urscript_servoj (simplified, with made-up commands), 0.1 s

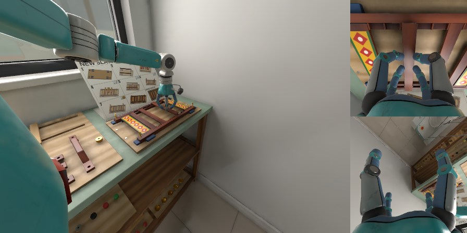R joints 92 30 -51 85 94 -113 -14, 445 -61 394, 0 0 -100, 0 100 0, 126, tips 0 -73 123, 72 0 123, 0 72 123, -72 0 123. L joints 48 56 -54 64 -104 77 -120, 517 453 52, -1 0 -100, -70 -71 0, 29, tips 0 21 122, 21 0 122, 0 -21 123, -22 0 123. Torso joints 535. Base. Head 42 32. Camera 143 60 331, 63 57 -53, 67 -74 0
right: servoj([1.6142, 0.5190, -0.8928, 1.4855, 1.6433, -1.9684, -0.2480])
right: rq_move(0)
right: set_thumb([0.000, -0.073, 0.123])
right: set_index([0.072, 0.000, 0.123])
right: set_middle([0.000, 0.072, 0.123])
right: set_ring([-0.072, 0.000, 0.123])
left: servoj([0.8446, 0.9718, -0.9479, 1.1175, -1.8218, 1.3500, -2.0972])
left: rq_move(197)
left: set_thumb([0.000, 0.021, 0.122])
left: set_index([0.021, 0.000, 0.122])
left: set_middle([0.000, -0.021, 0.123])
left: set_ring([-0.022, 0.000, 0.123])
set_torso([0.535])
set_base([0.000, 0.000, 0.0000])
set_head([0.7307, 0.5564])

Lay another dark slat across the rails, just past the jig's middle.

left: servoj([0.8449, 0.9689, -0.9504, 1.1115, -1.8239, 1.3504, -2.0952])
left: rq_move(227)
left: set_thumb([0.000, 0.014, 0.119])
left: set_index([0.011, 0.000, 0.117])
left: set_middle([0.000, -0.007, 0.117])
left: set_ring([-0.009, 0.000, 0.117])
set_base([0.000, 0.000, -0.0006])
